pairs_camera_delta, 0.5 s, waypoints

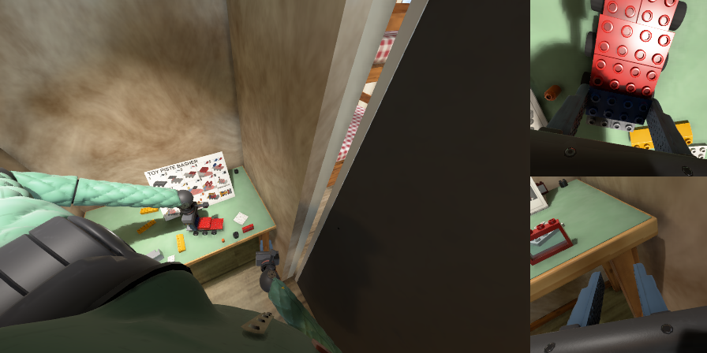R 4 355 942, -8 -44 90, 100 -1 8, 35. L -374 250 953, 0 70 71, 5 71 -70, 63. Base. Head 25 45. Camera 912, 0 -70 -71

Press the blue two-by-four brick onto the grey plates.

R: position x=+0 y=+0 z=+0 rotation rx=-0.4 ry=+0.0 rz=+0.0 | L: position x=+0 y=+12 z=+13 rotation rx=-0.1 ry=+0.0 rz=+0.0 grip=-10 | base forward=+0 left=+0 turn_left=+0.0 | head pan=-0.1 tilt=+0.0
